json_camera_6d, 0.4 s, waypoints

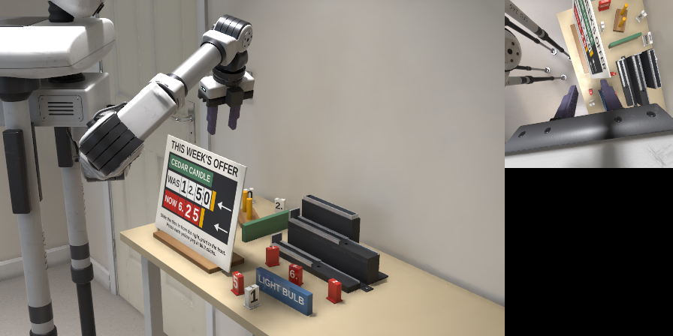R -67 -94 1513, -12 79 60, 84 -24 48, 42. Base. Camera 753, 0 -95 -31
{"arm": {"position": [-0.067, -0.094, 1.513], "rotation": [-0.522, -0.568, 0.636, 0.844, -0.236, 0.483], "gripper": 0.042}, "base": [0.000, 0.000, 0.000]}

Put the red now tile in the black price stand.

{"arm": {"position": [-0.052, -0.106, 1.587], "rotation": [-0.779, -0.538, 0.321, 0.538, -0.313, 0.783], "gripper": 0.042}, "base": [0.000, 0.000, 0.000]}
